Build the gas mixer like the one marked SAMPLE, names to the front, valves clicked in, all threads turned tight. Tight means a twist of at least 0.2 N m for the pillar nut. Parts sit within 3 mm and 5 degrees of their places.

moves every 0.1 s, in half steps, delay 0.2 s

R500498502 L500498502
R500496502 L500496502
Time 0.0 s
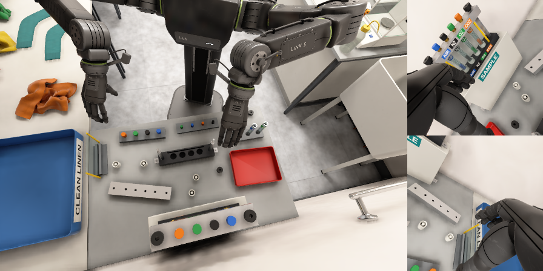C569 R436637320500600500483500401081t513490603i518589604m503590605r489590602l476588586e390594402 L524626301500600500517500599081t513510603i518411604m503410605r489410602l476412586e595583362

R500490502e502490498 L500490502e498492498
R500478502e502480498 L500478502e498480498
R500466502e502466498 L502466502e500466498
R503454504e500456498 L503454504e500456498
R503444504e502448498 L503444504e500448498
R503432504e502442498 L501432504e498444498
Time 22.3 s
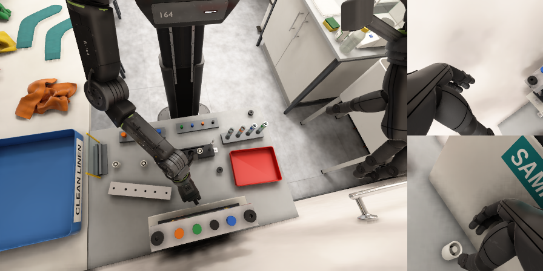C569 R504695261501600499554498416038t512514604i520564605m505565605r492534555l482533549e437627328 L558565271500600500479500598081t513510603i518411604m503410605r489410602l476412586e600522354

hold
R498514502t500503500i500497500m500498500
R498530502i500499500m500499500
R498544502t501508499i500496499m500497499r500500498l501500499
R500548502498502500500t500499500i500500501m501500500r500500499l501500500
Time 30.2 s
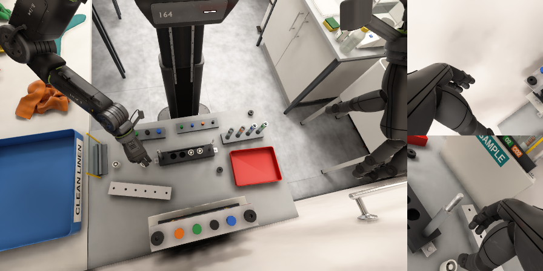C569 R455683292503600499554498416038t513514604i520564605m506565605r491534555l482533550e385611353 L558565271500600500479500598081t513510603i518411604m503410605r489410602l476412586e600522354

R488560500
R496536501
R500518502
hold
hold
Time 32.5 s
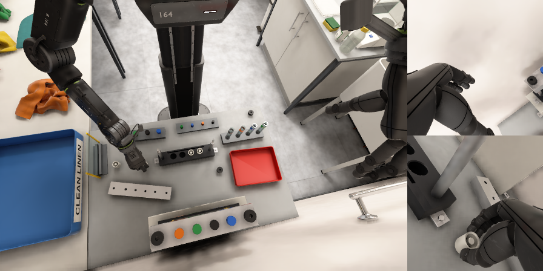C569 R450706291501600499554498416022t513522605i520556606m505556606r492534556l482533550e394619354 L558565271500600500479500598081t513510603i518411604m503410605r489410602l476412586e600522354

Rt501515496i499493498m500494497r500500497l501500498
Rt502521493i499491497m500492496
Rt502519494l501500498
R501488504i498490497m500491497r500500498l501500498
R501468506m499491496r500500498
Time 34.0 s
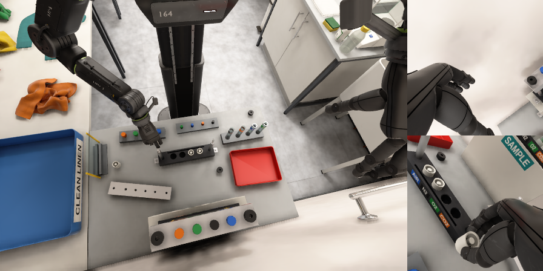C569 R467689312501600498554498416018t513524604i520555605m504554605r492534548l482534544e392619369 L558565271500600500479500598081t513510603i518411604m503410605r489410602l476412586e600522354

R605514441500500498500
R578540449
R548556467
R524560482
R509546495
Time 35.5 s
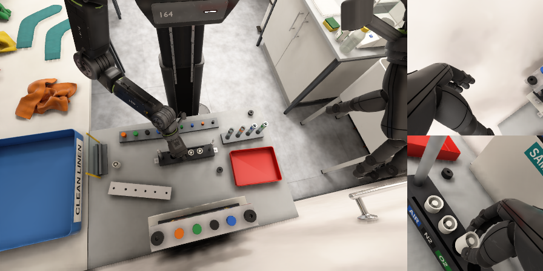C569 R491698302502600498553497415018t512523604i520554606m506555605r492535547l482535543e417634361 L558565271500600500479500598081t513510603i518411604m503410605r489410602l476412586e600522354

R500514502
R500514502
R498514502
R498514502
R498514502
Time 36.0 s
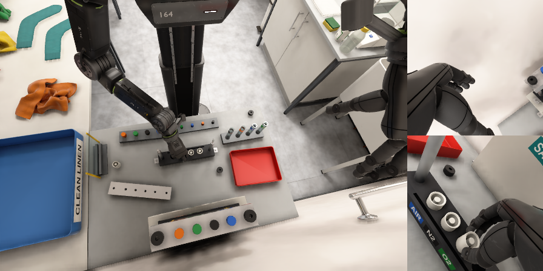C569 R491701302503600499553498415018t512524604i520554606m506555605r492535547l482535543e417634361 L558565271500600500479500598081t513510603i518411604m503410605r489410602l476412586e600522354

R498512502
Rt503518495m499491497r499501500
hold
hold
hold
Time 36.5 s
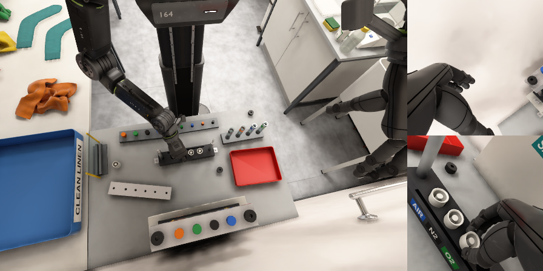C569 R491703302503600499553498415018t512524604i520554606m505555605r492536547l482535543e418635361 L558565271500600500479500598081t513510603i518411604m503410605r489410602l476412586e600522354

R500500500t502512497i499493498m500494498
R500498500t500503500i500498500m500499500
R500496502t500499500i500501500m500501500
R498490502t500499500i500502500m500502500
R498472502t500499500i500502500m500502500
R498450502498500500500t500498500i500502500m500502500
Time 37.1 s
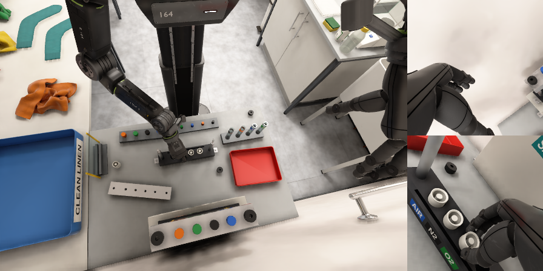C569 R491703302502600499553498415021t512522605i521555606m505556606r491536547l482535543e418635361 L558565271500600500479500598081t513510603i518411604m503410605r489410602l476412586e600522354

R498420502t500494500i500506500m500506500r500500501l500500501
R496396501496500503500t500493499i499508499m500507499r500500503l500499504
R486374500497500505500r500499504l500499503e461482483
R473366498t501497500i499503500r501497504l501499505
R447372493497500507500m500501500r500498504
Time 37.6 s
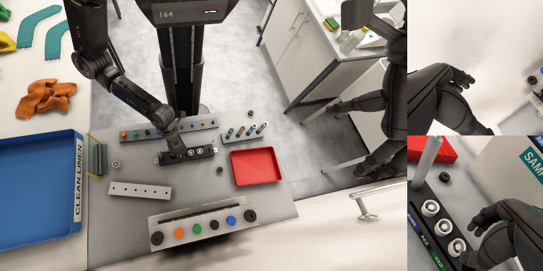C569 R491692302502600498553497415033t512517605i521562606m505562606r491536549l482534544e415633361 L558565271500600500479500598081t513510603i518411604m503410605r489410602l476412586e600522354

R422390489r500499504l501499503
R393424483497500507500r500500502
R372458480497500507500r500500502
R359492478497500507500l500500501
R357514476497500507500
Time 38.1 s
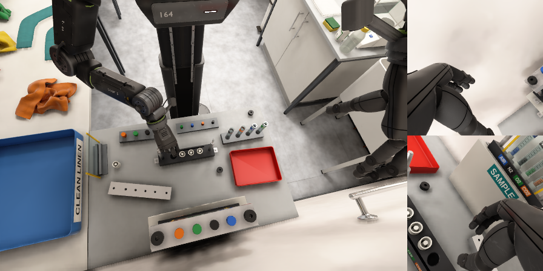C569 R480669300499600496553497415038t513514605i520565606m505565605r492533555l482533549e402626358 L558565271500600500479500598081t513510603i518411604m503410605r489410602l476412586e600522354

R357532476497500507500
R361544475497500507500
R365554477497500507500
R370562478497500507500
R374566480495500507500
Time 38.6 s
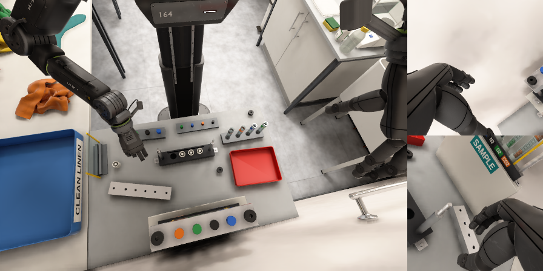C569 R452671295495600494553498415038t513514605i520565606m505565605r492533556l482533550e382609359 L558565271500600500479500598081t513510603i518411604m503410605r489410602l476412586e600522354

R380570483
R399570484497500505500
R422572489497500505500
R451566493
R476558499
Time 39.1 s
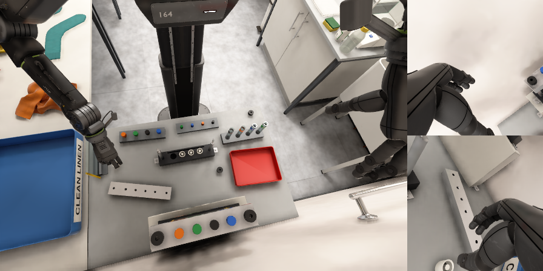C569 R427685290491599492554498416038t513514605i520565606m505565605r492533556l482533550e377601360 L558565271500600500479500598081t513510603i518411604m503410605r489410602l476412586e600522354

R492538501
hold
hold
hold
hold
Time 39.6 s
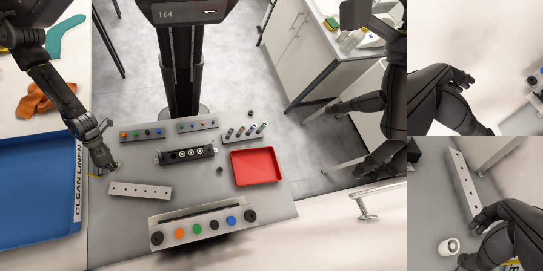C569 R421696289490599491554498416038t513514605i520565606m505565605r492533556l482533550e380605360 L558565271500600500479500598081t513510603i518411604m503410605r489410602l476412586e600522354

R500514502t500501500i500499500
R500530502t500507499i500496499m500498500r500500499l500500499
R500544502500500502500t500503500i500497500r500501500l501500500
R503548504t500504500i500498500l501500500
R501542504t501509498i500495499m500495499r500500498l500500499
R503534504t500501500i500499500m500499500r500499500l499500500
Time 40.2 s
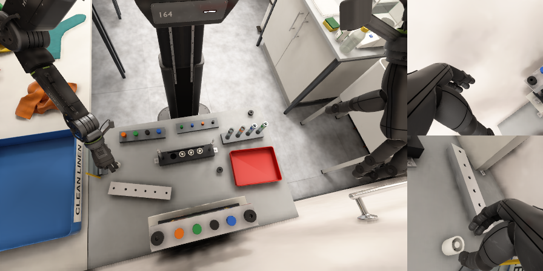C569 R421700289490599491554498416032t513518604i520562605m505563605r492534555l482533550e382608360 L558565271500600500479500598081t513510603i518411604m503410605r489410602l476412586e600522354

Rt500497500m500499500
R500508502498500500500t499495501m500501501r500500501l500500501
hold
hold
hold
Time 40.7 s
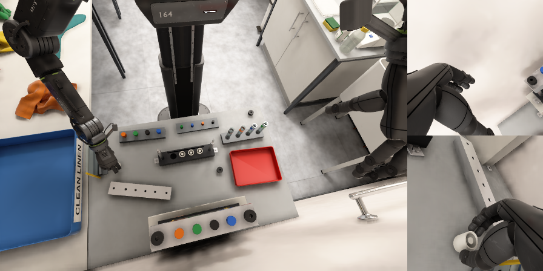C569 R421706289489599491554498416030t513519604i520561605m505561605r492533555l482533550e385612359 L558565271500600500479500598081t513510603i518411604m503410605r489410602l476412586e600522354

Rt500503500i500497500m500497500
Rt500506500i500495500m500495500
Ri500495500m500495500
Rt500505500i500495500m500495500
Rt500499500i500499500m500495500
Rt500502499i500498499m500499499
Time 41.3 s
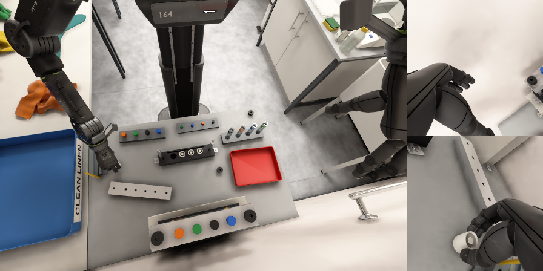C569 R421706289489599490554498416023t513522605i520557606m505557605r492534556l482533550e385612360 L558565271500600500479500598081t513510603i518411604m503410605r489410602l476412586e600522354

Rt501509497i500495498m500497498r500500499l501500499
Rt501516496i499493498m500496498r500500497l501500498
R502496502t501514496m500495498
R502478502t501513497l501500498
R506456501t501512497r500500498l501500498
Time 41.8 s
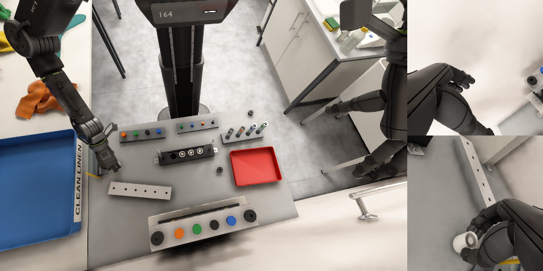C569 R421706289489599490554498416020t513523604i520555605m505555605r492534554l482533549e385612360 L558565271500600500479500598081t513510603i518411604m503410605r489410602l476412586e600522354

R523428505r500500498
R544408508r500500498l500500498e468458505
R568394512t502513497i499492498m500494498r500500498l500500498
R587390516t502514496i499491498r500500498l500500498
R600394520t502516495m500493497r500500498l500500498
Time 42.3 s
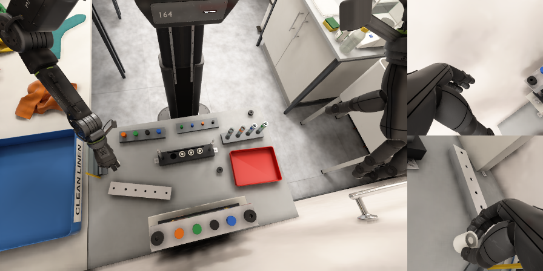C569 R423697289489599490554498416019t512523604i520556605m505555605r492533551l483533546e381608361 L558565271500600500479500598081t513510603i518411604m503410605r489410602l476412586e600522354

R608398521t502517494i499490497r500501498l500501498
R612402522
R617406524t502517495
R621414525
R625426527r499501499l500501499
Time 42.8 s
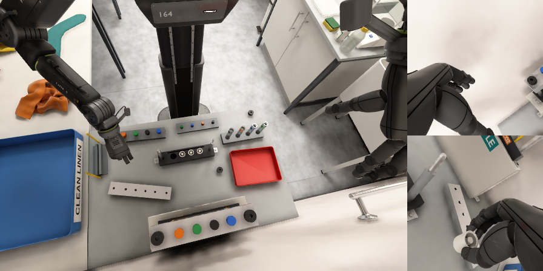C569 R443676293489599490554498416019t513524604i521555605m505555605r492534548l482534544e380606361 L558565271500600500479500598081t513510603i518411604m503410605r489410602l476412586e600522354

R631452526
R631486526
R616536520
R593582515500500498500r500501500e590562505
R562616511t502515495i498491497m499494498e568544512
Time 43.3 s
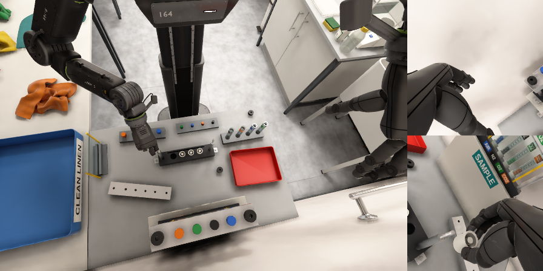C569 R468664297489599490554498416019t513524604i521555605m506555605r491535547l482535543e394621359 L558565271500600500479500598081t513510603i518411604m503410605r489410602l476412586e600522354

R540630509t503517495i498490497
R519626505
R509612505i498489497
R503592504
R499570504
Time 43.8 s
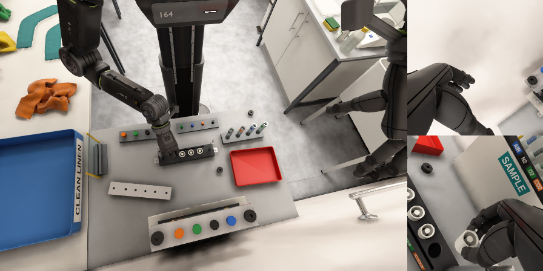C569 R482684299489599490553498416018t513524604i520556605m505554604r491536547l482535543e409631361 L558565271500600500479500598081t513510603i518411604m503410605r489410602l476412586e600522354

R499544504500500500500
hold
Rt501510497i498491497m501497499
hold
hold
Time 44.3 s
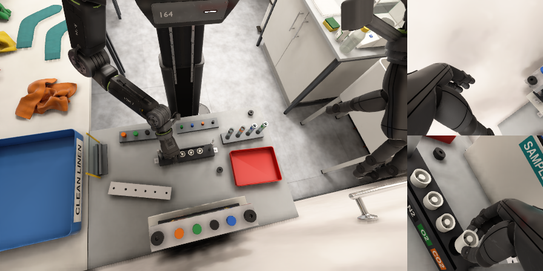C569 R482698299489599490553498416018t513525604i520556606m504554604r491536547l482535542e413633363 L558565271500600500479500598081t513510603i518411604m503410605r489410602l476412586e600522354

Rt501512497
R498500500502500498500
R494504501503500493500
R494508501505500491500
R494510503
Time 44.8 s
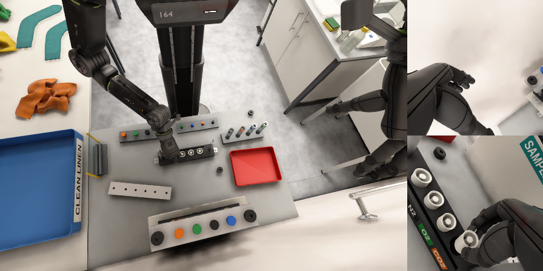C569 R482698300489599491553498416019t512524604i520556605m505554604r491536547l482535542e413633363 L558565271500600500479500598081t513510603i518411604m503410605r489410602l476412586e600522354

R498512502501500496500
R498514502
R500514502
R500514502
R498516502t502513496m500498500
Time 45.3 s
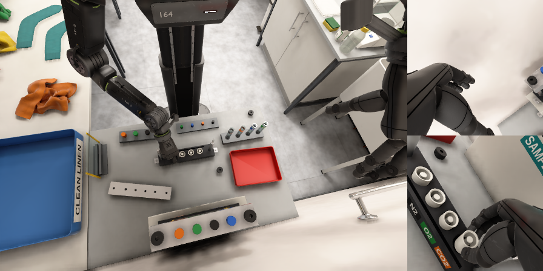C569 R481700300493600493553497415019t512524604i520556605m505554604r491536547l482535542e413632362 L558565271500600500479500598081t513510603i518411604m503410605r489410602l476412586e600522354

R498520500t503516495i499491497m500497499
R496518501t503517494i499490497m500495499
Rt502517495i499489497
R498498500
R496496499
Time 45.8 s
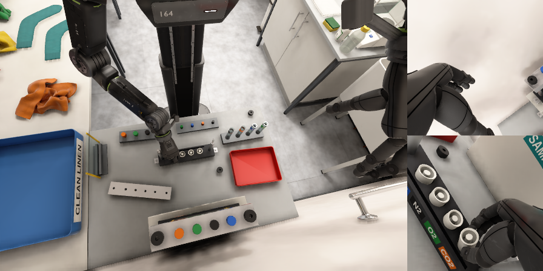C569 R482702300494600492553497415018t514524604i520556605m505554604r491536547l482535542e414633363 L558565271500600500479500598081t513510603i518411604m503410605r489410602l476412586e600522354

hold
hold
R498500500
hold
R498498500
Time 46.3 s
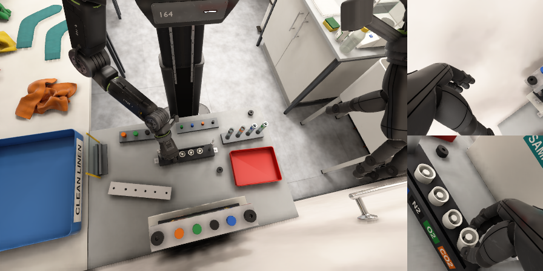C569 R482702300494600493553497415018t513524604i520556605m505553605r491536547l482535542e413633363 L558565271500600500479500598081t513510603i518411604m503410605r489410602l476412586e600522354

R498490500
R498480500
R498476500t501513496i498491498m500497499
R498478502t501511497m500498499
R498486502
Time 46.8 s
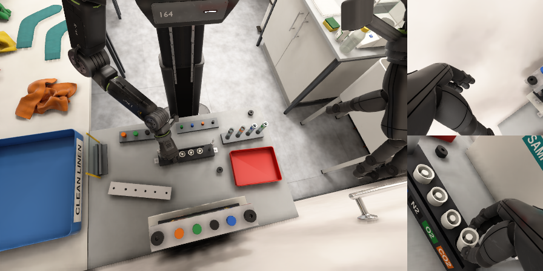C569 R482701299493600493553497415018t513524604i521556605m505554605r491536547l482535542e413633363 L558565271500600500479500598081t513510603i518411604m503410605r489410602l476412586e600522354

hold
Rt502511497
hold
hold
Rl501499502
hold
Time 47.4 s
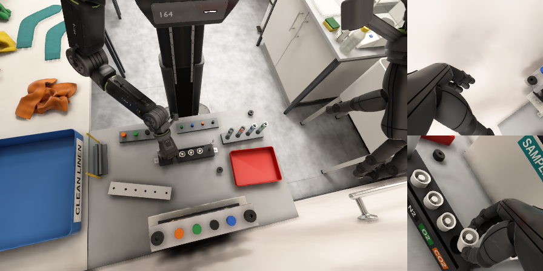C569 R481698299493600493553497415018t512524604i520556606m505554605r491536547l482535542e412632363 L558565271500600500479500598081t513510603i518411604m503410605r489410602l476412586e600522354

hold
Rl501499501
hold
Rl501499501
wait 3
R498498502498500498500
R498498502494500499500
R498498502488500498500
R498498500486500498500
R498502500488500498500
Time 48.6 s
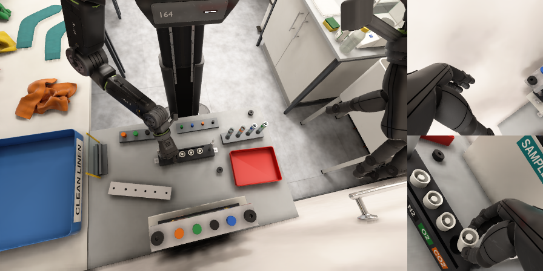C569 R481698299494599491553496416018t512524604i520556606m505554605r491536548l483533545e412632363 L558565271500600500479500598081t513510603i518411604m503410605r489410602l476412586e600522354

R498508502492500499500
R498512502
R498514502
R500514500
R500514500
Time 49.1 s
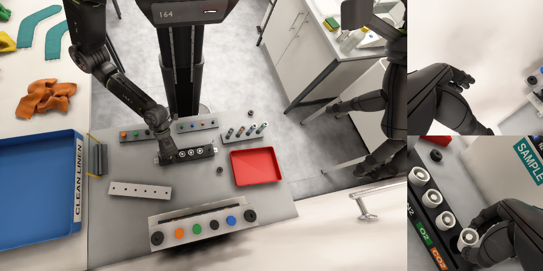C569 R481699299495599484553490416018t512524604i520556606m505554605r491536548l483533545e413633366 L558565271500600500479500598081t513510603i518411604m503410605r489410602l476412586e600522354

R500514500
R498514502
R498514502
hold
R500500500
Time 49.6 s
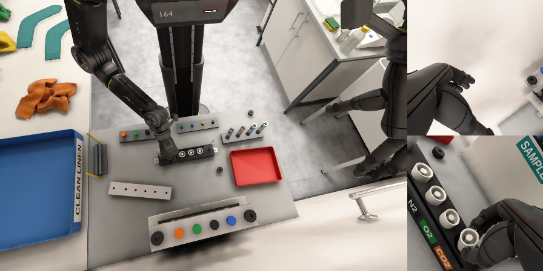C569 R481702299495599484553489416019t512523604i520555605m505554605r491536548l483533545e414633367 L558565271500600500479500598081t513510603i518411604m503410605r489410602l476412586e600522354

R498498498
hold
hold
hold
hold
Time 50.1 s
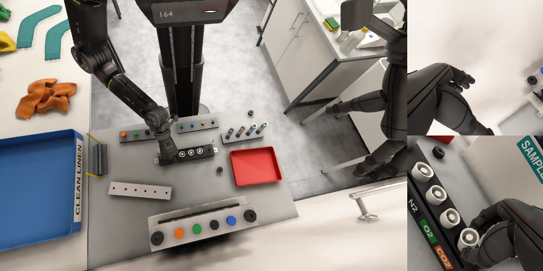C569 R481702299495599484553489416019t512523604i520555605m505554605r491536548l483533545e414633367 L558565271500600500479500598081t513510603i518411604m503410605r489410602l476412586e600522354

R502480502
R508460499
R521440493503498495500
R534432483507494493500
R548446467516488486500
R556466454523482479500
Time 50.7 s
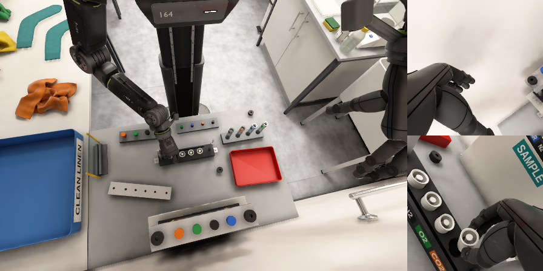C569 R482697299495599485553490416019t512523604i520555605m505554605r491536548l483533545e413633366 L558565271500600500479500598081t513510603i518411604m503410605r489410602l476412586e600522354

R556492441531478475500
R549512434533476473500
R533534435535474473500
R518550439537474473500
R502562445537476475500
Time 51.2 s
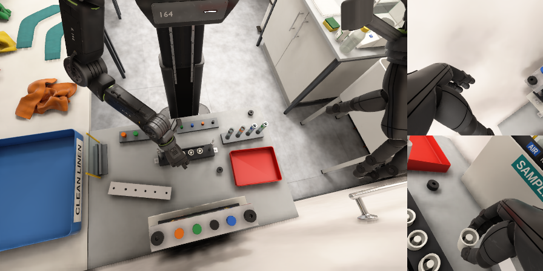C569 R493691290509600500562495422019t512523604i520555605m505554605r491536548l483533545e414631349 L558565271500600500479500598081t513510603i518411604m503410605r489410602l476412586e600522354

R493564449533482477500
R490558457524488484500
R494548471513494490500
R496530486
R498514498502498498500
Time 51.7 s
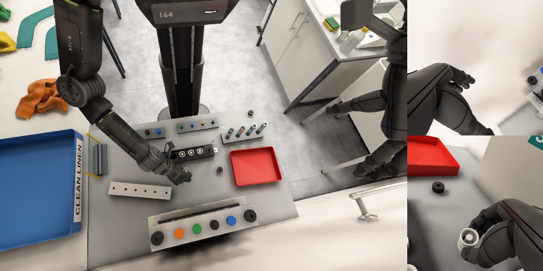C569 R496703281522594527574502432019t512523604i520555605m505554605r491536548l483533545e422623327 L558565271500600500479500598081t513510603i518411604m503410605r489410602l476412586e600522354

R498504502
hold
hold
hold
R500500502
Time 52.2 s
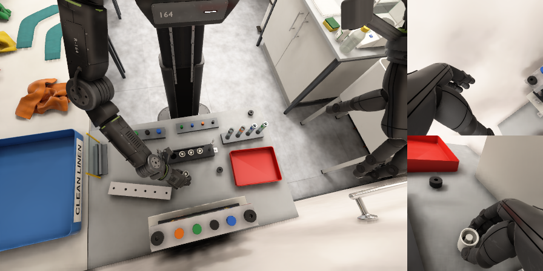C569 R495707279524592530575502434019t512523604i520555605m505554605r491536548l483533545e427624326 L558565271500600500479500598081t513510603i518411604m503410605r489410602l476412586e600522354

R500506502
R500510502
hold
R498504502
hold
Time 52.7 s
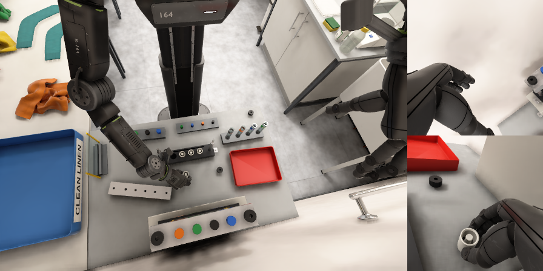C569 R496708279524592530575502434019t512523604i520555605m505554605r491536548l483533545e428625326 L558565271500600500479500598081t513510603i518411604m503410605r489410602l476412586e600522354

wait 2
Lr500506501l500501500
Li501500500m501500500r500528499l501515506
Li502500500r501552479l504541500
Lm502500500r502547457l506552479
Lr500526460l504537462
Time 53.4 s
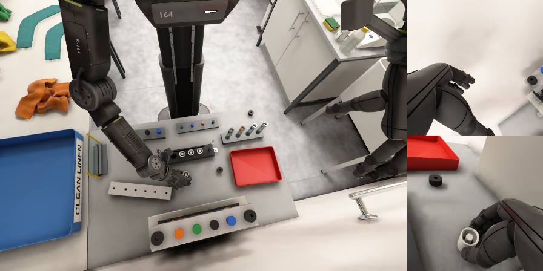C569 R496708279524592530575502434019t512523604i520555605m505554605r491536548l483533545e428625326 L558565271500600500479500598081t513510603i518411604m504410605r489420603l477416588e600522354

Lr500504476l501514466
Lr500500491l500500482
Lr500500496l500500495
Rt501507499i499495499m500499500l500499501 Lt500495501i500508501m500505500r501500498l501500498
Rt500501500i500499500m500499500l500500501 Lt500490501i500513501m500511500r501500499
